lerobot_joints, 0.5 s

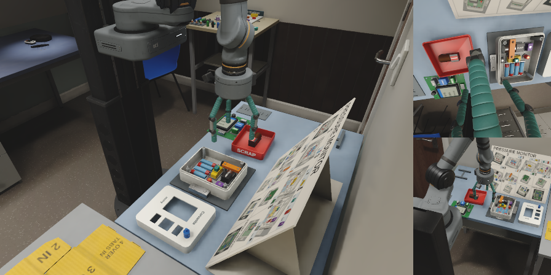R joints -12 37 44 127 -3 10 -63, 486 -93 87, 1 -1 -100, 60 -80 1, 113. Torso joints 867. Base. Camera 796 -723 588, -43 68 -60, 85 53 -1
{"j1.pos": -12.2, "j2.pos": 37.0, "j3.pos": 44.1, "j4.pos": 126.7, "j5.pos": -3.3, "j6.pos": 9.9, "j7.pos": -63.0, "grip.pos": 88, "t1.pos": 867.5, "forward.pos": 0.0, "left.pos": 0.0, "turn_left.pos": 0.0}

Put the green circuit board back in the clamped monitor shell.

{"j1.pos": -16.8, "j2.pos": 35.1, "j3.pos": 42.0, "j4.pos": 137.6, "j5.pos": -2.1, "j6.pos": -0.2, "j7.pos": -73.9, "grip.pos": 88, "t1.pos": 867.5, "forward.pos": 0.0, "left.pos": 0.2, "turn_left.pos": 0.0}
